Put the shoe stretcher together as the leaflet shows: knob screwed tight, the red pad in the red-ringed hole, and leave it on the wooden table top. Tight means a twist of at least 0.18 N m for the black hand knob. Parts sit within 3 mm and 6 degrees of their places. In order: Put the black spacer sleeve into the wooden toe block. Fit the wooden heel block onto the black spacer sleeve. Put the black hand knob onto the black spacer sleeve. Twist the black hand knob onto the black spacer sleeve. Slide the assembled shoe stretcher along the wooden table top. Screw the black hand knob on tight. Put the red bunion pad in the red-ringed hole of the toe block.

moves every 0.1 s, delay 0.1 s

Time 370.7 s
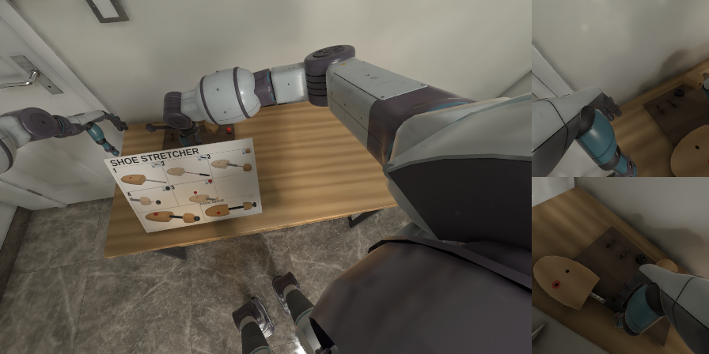C563 R427681363513589456480546587010t522543653i530573654m505574654e538587362 L356660370520598502509500400097t521501654i530384655m506383655e349555242

R477500496
R480500498
R482499502501502501500
R483499505502503501500
R483499508503503501500
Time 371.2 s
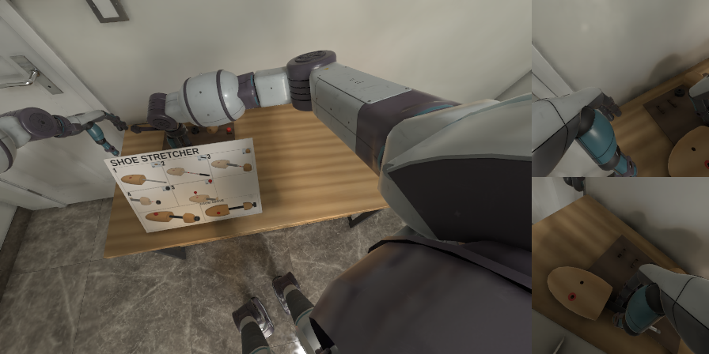C563 R416681362512589456481546587010t522543653i530573654m505574654e528588359 L356660370520598502509500400097t521501654i530384655m506383655e349555242

R483499509503503501500e484497498
R484498511503503501500e485496498
R484498510503503501500e485497497
R484499510503503501500
R484500509503504501500
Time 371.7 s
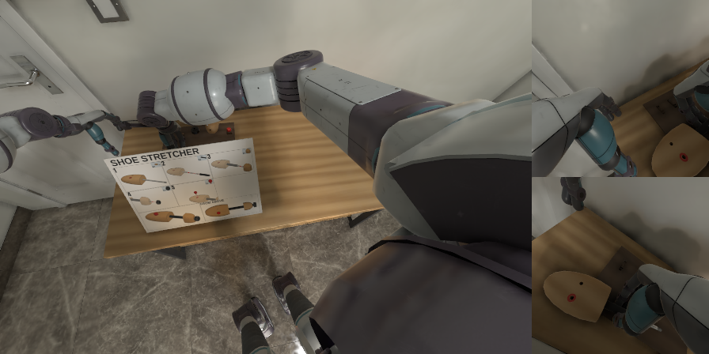C563 R408680367509591460485541590010t521543653i530573654m505574654e520587358 L356660370520598502509500400097t521501654i530384655m506383655e349555242

R484500509503504501500
R484499509503503502500
R483499509503502501500
R483500508503503501500
R482500506504503501500
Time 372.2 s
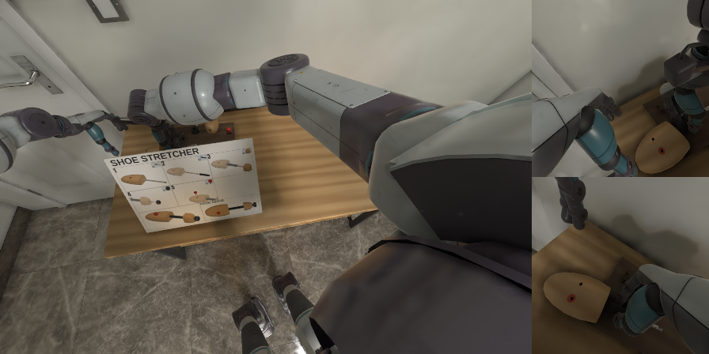C563 R399680372506593463489537592010t521543653i530573654m505574654e512588355 L356660370520598502509500400097t521501654i530384655m506383655e349555242

R484501505504502501500
R485501503503501501500
R488502503
R490502502502501500500t504521493i499487495m501492497
R492503502
